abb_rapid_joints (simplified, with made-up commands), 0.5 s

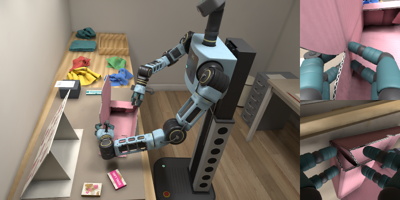R joints 19 44 -50 123 48 -61 -35, 389 -46 868, 25 54 -80, -10 84 54, 35, tips 18 -26 110, 19 26 110, -19 26 110, -19 -26 111. L joints 26 13 -2 53 90 -83 -18, 546 130 859, 20 -95 -25, -97 -16 -15, 0, tips 19 3 124, 19 -9 129, -19 -5 128, -19 7 127. Torso joints 735. Base. Camera 403 1037 1669, -8 -82 -57, -100 4 8
T_ROB_R: MoveAbsJ [18.7,44.1,-49.6,122.6,48.1,-60.6,-35.1], v10, fine, tool0;
T_ROB_R: g_MoveTo 35.1;
T_ROB_R: Set_thumb [18.5,-25.7,110.0];
T_ROB_R: Set_index [18.6,25.5,109.8];
T_ROB_R: Set_middle [-18.6,25.8,110.0];
T_ROB_R: Set_ring [-18.6,-26.4,110.6];
T_ROB_L: MoveAbsJ [26.1,13.3,-1.6,52.7,89.6,-82.6,-18.0], v10, fine, tool0;
T_ROB_L: g_MoveTo 0.0;
T_ROB_L: Set_thumb [18.9,3.3,124.3];
T_ROB_L: Set_index [18.6,-8.7,128.5];
T_ROB_L: Set_middle [-18.6,-5.5,127.7];
T_ROB_L: Set_ring [-18.6,7.0,126.6];
Set_torso [734.7];
Set_base [0.0,0.0,0.0];

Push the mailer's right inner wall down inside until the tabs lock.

T_ROB_R: MoveAbsJ [14.7,47.2,-42.7,111.6,85.1,-49.4,-60.2], v100, fine, tool0;
T_ROB_R: g_MoveTo 45.0;
T_ROB_R: Set_thumb [18.5,-30.9,115.2];
T_ROB_R: Set_index [18.6,31.4,114.7];
T_ROB_R: Set_middle [-18.6,32.2,115.5];
T_ROB_R: Set_ring [-18.6,-32.1,115.9];
T_ROB_L: MoveAbsJ [26.8,13.0,-1.8,50.3,89.3,-82.4,-19.7], v20, fine, tool0;
T_ROB_L: Set_thumb [18.1,-9.4,116.7];
T_ROB_L: Set_index [18.6,23.6,104.2];
T_ROB_L: Set_middle [-18.6,24.0,105.1];
T_ROB_L: Set_ring [-18.6,-22.7,105.4];
Set_torso [733.9];
Set_base [0.1,0.0,0.0];
